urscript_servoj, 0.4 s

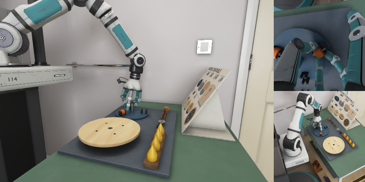R joints -50 45 97 3 47 8, 389 403 49, -14 -9 -99, 76 62 -17, 24, tips 0 -20 146, 89 -29 145, 12 17 146, -12 16 146, -89 -29 145. Torso joints 666. Base. Camera 793 -312 288, -44 88 -19, 89 45 0
servoj([-0.8640, 0.7902, 1.6887, 0.0591, 0.8229, 0.1384])
rq_move(216)
set_thumb([0.000, -0.020, 0.146])
set_index([0.089, -0.029, 0.145])
set_middle([0.012, 0.017, 0.146])
set_ring([-0.012, 0.016, 0.146])
set_little([-0.089, -0.029, 0.145])
set_torso([0.666])
set_base([0.000, 0.000, 0.0000])

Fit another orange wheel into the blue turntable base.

servoj([-0.8635, 0.8013, 1.6844, 0.0599, 0.8167, 0.1375])
rq_move(210)
set_thumb([0.000, -0.023, 0.146])
set_middle([0.013, 0.018, 0.146])
set_ring([-0.013, 0.017, 0.146])
